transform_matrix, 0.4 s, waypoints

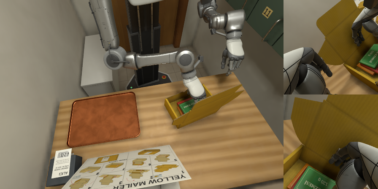R 547 51 114, 3 10 -99, 100 5 4, 86, tips 10 1 134, 25 101 136, 6 106 135, -11 102 131. L 475 246 179, 22 -7 -97, -93 28 -23, 27, tips 14 -21 134, 16 -81 136, 6 -46 80, -11 -44 71. Base. Camera 807 -281 751, -52 11 -85, 32 94 -7
right matrix: -0.057 0.998 0.032 0.547 0.993 0.053 0.102 0.051 0.100 0.038 -0.994 0.114; gripper: 0.086; thumb: 0.010 0.001 0.134; index: 0.025 0.101 0.136; middle: 0.006 0.106 0.135; ring: -0.011 0.102 0.131
left matrix: -0.287 -0.933 0.216 0.475 -0.958 0.279 -0.067 0.246 0.003 -0.226 -0.974 0.179; gripper: 0.027; thumb: 0.014 -0.021 0.134; index: 0.016 -0.081 0.136; middle: 0.006 -0.046 0.080; ring: -0.011 -0.044 0.071
base: 0.000 0.000 0.000

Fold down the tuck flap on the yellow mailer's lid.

right matrix: -0.247 0.874 0.418 0.530 0.969 0.213 0.126 0.027 0.021 0.436 -0.900 0.197; gripper: 0.084; thumb: 0.011 0.001 0.134; middle: 0.007 0.101 0.135
left matrix: -0.271 -0.905 0.329 0.587 -0.963 0.254 -0.093 0.262 0.000 -0.342 -0.940 0.149; middle: 0.006 -0.047 0.080
